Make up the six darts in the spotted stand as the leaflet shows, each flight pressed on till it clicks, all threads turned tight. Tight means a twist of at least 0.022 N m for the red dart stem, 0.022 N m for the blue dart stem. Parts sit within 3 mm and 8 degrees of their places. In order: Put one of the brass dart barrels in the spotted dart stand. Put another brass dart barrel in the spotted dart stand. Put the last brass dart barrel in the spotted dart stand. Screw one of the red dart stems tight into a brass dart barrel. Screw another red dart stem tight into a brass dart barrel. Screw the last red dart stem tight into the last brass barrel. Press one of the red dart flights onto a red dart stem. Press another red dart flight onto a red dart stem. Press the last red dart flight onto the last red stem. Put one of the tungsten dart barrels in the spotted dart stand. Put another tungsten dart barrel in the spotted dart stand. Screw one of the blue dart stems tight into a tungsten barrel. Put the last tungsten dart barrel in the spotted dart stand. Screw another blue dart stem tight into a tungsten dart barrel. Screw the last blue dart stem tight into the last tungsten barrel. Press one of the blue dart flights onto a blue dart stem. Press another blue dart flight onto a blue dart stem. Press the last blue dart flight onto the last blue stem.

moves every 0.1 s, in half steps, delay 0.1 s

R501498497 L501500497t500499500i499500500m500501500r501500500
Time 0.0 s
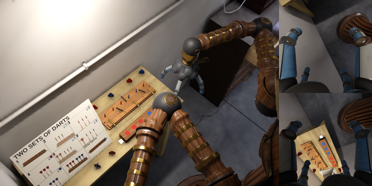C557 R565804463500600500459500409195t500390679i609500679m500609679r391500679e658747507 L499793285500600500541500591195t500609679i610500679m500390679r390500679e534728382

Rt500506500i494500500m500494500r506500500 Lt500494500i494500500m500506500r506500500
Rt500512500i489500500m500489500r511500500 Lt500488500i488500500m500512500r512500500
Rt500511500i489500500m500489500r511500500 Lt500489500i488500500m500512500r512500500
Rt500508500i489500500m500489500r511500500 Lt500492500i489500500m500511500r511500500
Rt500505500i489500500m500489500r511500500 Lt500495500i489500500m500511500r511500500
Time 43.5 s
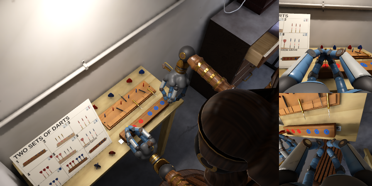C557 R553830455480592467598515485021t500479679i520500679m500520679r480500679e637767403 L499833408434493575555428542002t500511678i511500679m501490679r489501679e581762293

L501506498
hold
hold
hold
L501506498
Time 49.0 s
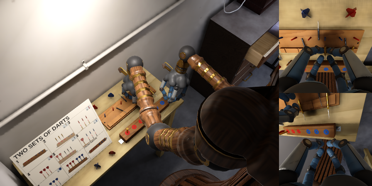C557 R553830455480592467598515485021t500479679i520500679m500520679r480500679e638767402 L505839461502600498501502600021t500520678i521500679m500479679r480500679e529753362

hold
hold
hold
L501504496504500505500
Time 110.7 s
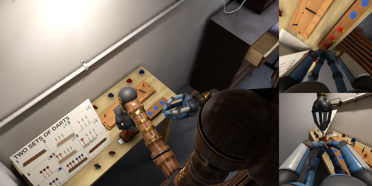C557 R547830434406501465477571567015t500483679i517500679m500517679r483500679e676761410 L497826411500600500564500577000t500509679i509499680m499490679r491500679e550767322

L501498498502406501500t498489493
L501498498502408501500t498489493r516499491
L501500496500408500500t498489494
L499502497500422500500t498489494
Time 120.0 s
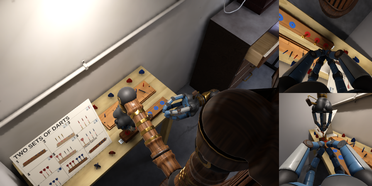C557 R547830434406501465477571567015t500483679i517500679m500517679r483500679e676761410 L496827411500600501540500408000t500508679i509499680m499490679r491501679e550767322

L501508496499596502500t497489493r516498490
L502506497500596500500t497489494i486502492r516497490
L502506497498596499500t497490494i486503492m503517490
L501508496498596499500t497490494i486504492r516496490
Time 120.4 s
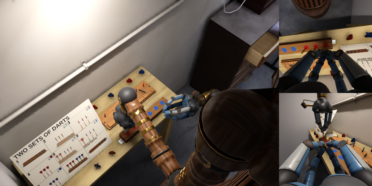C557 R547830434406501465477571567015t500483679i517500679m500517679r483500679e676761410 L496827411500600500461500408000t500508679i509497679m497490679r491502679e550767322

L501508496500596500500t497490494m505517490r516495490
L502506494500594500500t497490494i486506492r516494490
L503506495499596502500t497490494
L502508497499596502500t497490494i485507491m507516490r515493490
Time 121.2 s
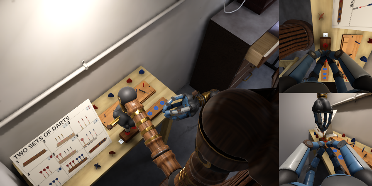C557 R547830434406501465477571567015t500483679i517500679m500517679r483500679e676761410 L496827411500600500401500517000t500508679i508497679m496491679r491502678e550767322

L502506494500590500500t497490494i485508491
L501506496500556500500t497490494i485509491m508516490
L501506496500520500500t497490494m509516490r516491491
Lt497490494
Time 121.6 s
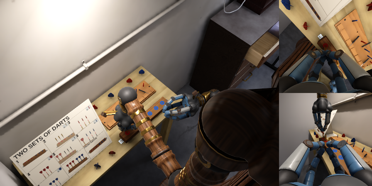C557 R547830434406501465477571567015t500483679i517500679m500517679r483500679e676761410 L496827411500600500422500563000t500508679i509498679m497490679r491502679e550767322

Lt497490494i485509491
Lt498492496i489504494m504512493r512493493
L502502497t499497499i496502498m502504498r504497498
L502498497t500501500i501500500m500499500r499500500
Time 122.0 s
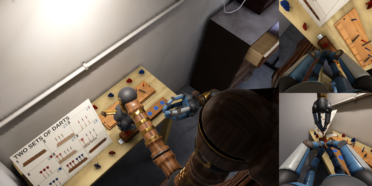C557 R547830434406501465477571567015t500483679i517500679m500517679r483500679e676761410 L497827411500600500422500563000t500509679i509497680m496490679r491502679e550767322

L501498496r499500500
L501498496500494500500t500502499i501501499m500499499r498500499
L499500497500460500500t500502499i502501499m501498499r498500499
L501502498500426500500t500506500i506501500m501494500r494499500
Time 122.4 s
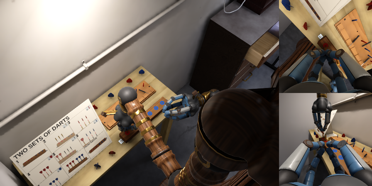C557 R547830434406501465477571567015t500483679i517500679m500517679r483500679e676761410 L497826411500600500415500552003t500511679i511498679m496488679r488502679e550767322

L501502498500410500500t500506500i506502499m502494500r494498500
L501502498500406500500t500504500i504502500m502497500
L499504497500406500500r498499500
L499504497500406500500m501500500r500500501
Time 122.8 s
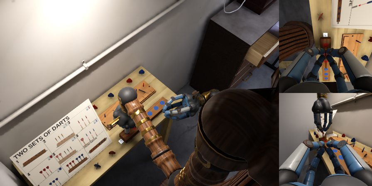C557 R547830434406501465477571567015t500483679i517500679m500517679r483500679e676761410 L497827411500600500401500485014t500517679i516500679m499483679r483500678e550767322

L499502497500406500500r501500500
L501502498500406500500m501500500
L501502498500418500500
L501502498500454500500
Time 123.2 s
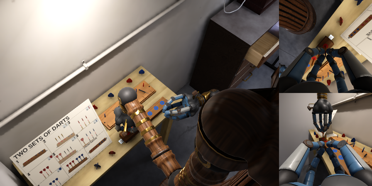C557 R547830434406501465477571567015t500483679i517500679m500517679r483500679e676761410 L497828411500600499433500425014t500517679i517500679m500483679r484500679e550767322

hold
hold
Lt500499500i499500500m500501500
Lt500495500i495500500m500505500r505500500
hold
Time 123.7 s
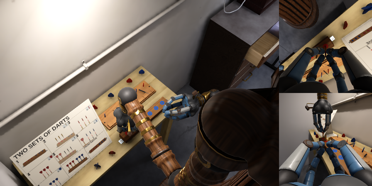C557 R547830434406501465477571567015t500483679i517500679m500517679r483500679e676761410 L497828411500600499438500422013t500516679i516500679m500484679r484500679e550767322

Lt500495500i494500500m500505500r505500500
Lt500495500i494500500m500505500r505500500
Lt500495500i493500499m500506500r506500500
Li495500498m500505499r505500499
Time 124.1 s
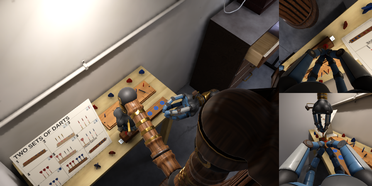C557 R547830434406501465477571567015t500483679i517500679m500517679r483500679e676761410 L497828411500600499438500422003t500511680i511500680m500488680r488500680e550767322

Lt500496497i492500495m500508495r507500495
Lt500492494i486500491m500513491r513500491
Lt500489492i483500489m500516489r516500489
Li484500490
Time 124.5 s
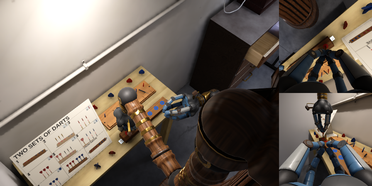C557 R547830434406501465477571567015t500483679i517500679m500517679r483500679e676761410 L497828411500600499438500422000t500510679i509500679m500490679r490500679e550767322

Lt500490494r515500491
L499504497
L498512496503500499500
L498512496503528499500
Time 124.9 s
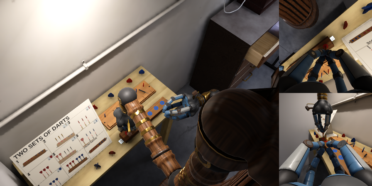C557 R547830434406501465477571567015t500483679i517500679m500517679r483500679e676761410 L496829411500600500438500422000t500509678i509500679m500490679r490500679e550767322

L501510496500566500500
L501510496500588500500
L501510496500594500500
L501510496500594500500
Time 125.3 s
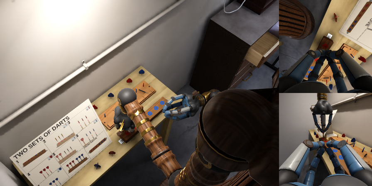C557 R547830434406501465477571567015t500483679i517500679m500517679r483500679e676761410 L496829411500600501405500470000t500509678i508498679m498490678r490502679e550767322

L501510496500566500500t500491495i486503492m503514492r515497491
L502510494500528500500
Li487504492m505514492r515495491
hold
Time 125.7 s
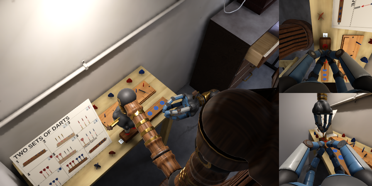C557 R547830434406501465477571567015t500483679i517500679m500517679r483500679e676761410 L496829411500600501400500499000t500509678i508498679m497490678r490502679e550767322

Lt500492495i488504493m504513492r514496492
L502506497t500496498i495502497m502506497r506498497
L502500497t500501500i501500500m500499500r499500500
L501498496t500501500
Lt500502500i501500500m500499500r499500500
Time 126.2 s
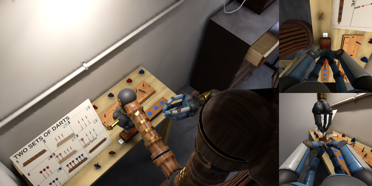C557 R547830434406501465477571566015t500483679i517500679m500517679r483500679e676761410 L496829411500600501400500499002t500510679i510498679m497489679r488503679e550767322

Lt500502500i502500500m500498500r498500500
Lt500504500i504500500m500496500r496500500
Lt500505500i507501500m502495500r495498500
Li505502500r497498500
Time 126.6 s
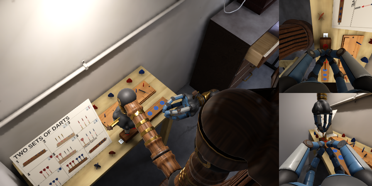C557 R547830434406501465477571567015t500483679i517500679m500517679r483500679e676761410 L496829410500600500400500499008t500514679i512498679m497486679r485503679e550767322

Lt500501500i502502500m502499500r499498500
L500488500t500501500i502501500m502498500r499499500
L500474500t500501500m501499500
L499454504500504500500
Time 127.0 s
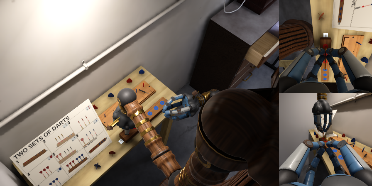C557 R547830434406501465477571567015t500483679i517500679m500517679r483500679e676761410 L496827411500600501400500499014t500517679i516499678m500483679r483500679e550767322

L498434510500508500500
L493416527500520500500
L490404546498532499500
L483416573497538501500
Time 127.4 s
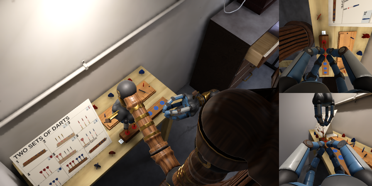C557 R547830434406501465477571567015t500483679i517500679m500517679r483500679e676761410 L495809417500600501401500514015t500517679i517499679m500483679r483500679e545766330

L477440596499540502500
L474470611500542500500
L473496615500542500500
L477534601500542500500
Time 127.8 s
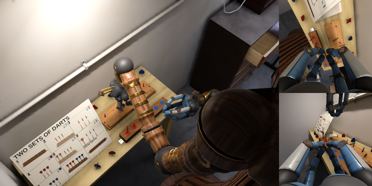C557 R547830434406501465477571566015t500483679i517500679m500517679r483500679e676761410 L491801438500600500408500540015t500517679i517499679m500483679r483500679e533759351

L480572578502542501500
L487598554504540501500
L491608538504536501500
L493600524504530501500
